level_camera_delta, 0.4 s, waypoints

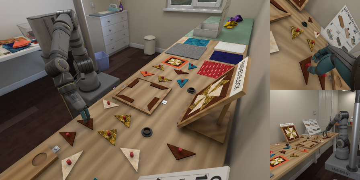R -226 419 384, 0 100 0, 62 0 -78, 24, tips 12 21 104, 18 58 105, 3 58 105. Base. Camera 462, -3 60 80, 100 5 0

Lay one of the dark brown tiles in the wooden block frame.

R501507500500500500494t501505500i500495500m500495500
